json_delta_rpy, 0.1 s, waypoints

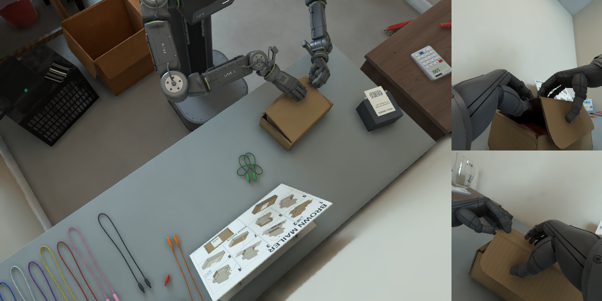R 559 80 899, 28 41 -87, 90 21 39, 59, tips 14 4 105, 18 75 106, 4 75 105, -10 76 103, -23 75 92. L 565 138 906, 32 -91 -25, -68 -4 -73, 0, tips 7 -34 103, 18 -40 103, 3 -48 105, -11 -53 102, -23 -43 91. Base. Camera 908 -492 1939, -27 20 -94, 56 83 1

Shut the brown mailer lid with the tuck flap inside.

{"right": {"position": {"x": 9.6, "y": 1.4, "z": 10.2}, "rotation": {"roll": 0.3, "pitch": -0.7, "yaw": -0.7}, "grip": 0.55, "thumb": {"thumb_x": -1.2, "thumb_y": 5.3, "thumb_z": 0.4}, "index": {"index_x": 0.0, "index_y": 0.2, "index_z": 0.0}, "middle": {"middle_x": 0.0, "middle_y": 1.0, "middle_z": 0.0}, "ring": {"ring_x": -0.3, "ring_y": 0.6, "ring_z": -0.6}, "little": {"little_x": 0.0, "little_y": -0.1, "little_z": 0.4}}, "left": {"position": {"x": 3.9, "y": 0.8, "z": 10.8}, "rotation": {"roll": 0.0, "pitch": 0.2, "yaw": 0.1}, "thumb": {"thumb_x": 19.4, "thumb_y": -36.2, "thumb_z": -25.2}, "index": {"index_x": -2.1, "index_y": 12.4, "index_z": -7.2}, "middle": {"middle_x": 1.1, "middle_y": 10.2, "middle_z": -4.4}, "ring": {"ring_x": 0.4, "ring_y": 4.4, "ring_z": -1.4}, "little": {"little_x": 0.0, "little_y": 1.0, "little_z": 0.0}}, "base": {"forward": -0.1, "left": 0.4, "turn_left": 0.0}}
